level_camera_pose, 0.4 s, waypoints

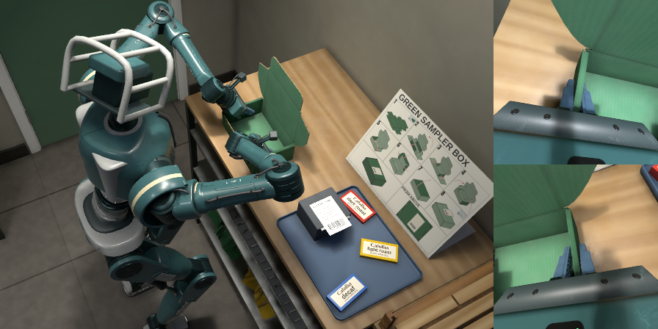R 137 1451 1082, 61 73 32, 45 2 -89, 16. L 53 1457 1288, 59 76 28, 44 -1 -90, 9. Base. Camera 1490, 2 81 59, 100 -3 0
R534863520561573532545502411016 L513864572559576528544499410009 B500500500

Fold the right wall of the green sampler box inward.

R535867520560574530544501410007 L513865572560575528543499410007
